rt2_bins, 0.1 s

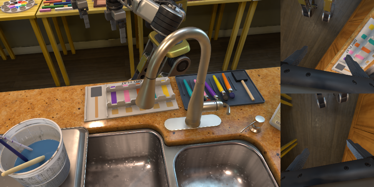R 387 -115 1045, 0 0 -100, 0 100 0, 110. L 296 172 1092, 0 0 -100, 0 100 0, 110. Base. Camera 560 1056 1626, -26 -66 -71, -91 41 -4

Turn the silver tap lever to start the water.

0 128 128 128 128 128 128 0 128 128 128 128 128 128 0 134 128 136
